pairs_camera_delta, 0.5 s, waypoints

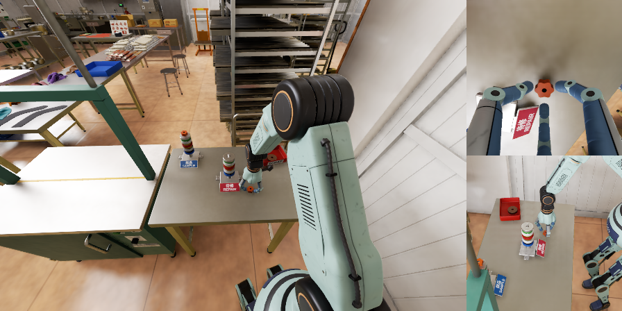R 89 159 792, 0 70 71, -19 70 -69, 42, tips 0 -29 147, 25 15 147, -25 15 147. Base. Camera 718, 0 -69 -72

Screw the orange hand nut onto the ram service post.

position x=+0 y=+11 z=+12 rotation rx=+0.1 ry=+0.0 rz=+0.0 grip=-33 thumb thumb_x=+0 thumb_y=+38 thumb_z=-19 index index_x=-43 index_y=-25 index_z=-29 middle middle_x=+43 middle_y=-25 middle_z=-30
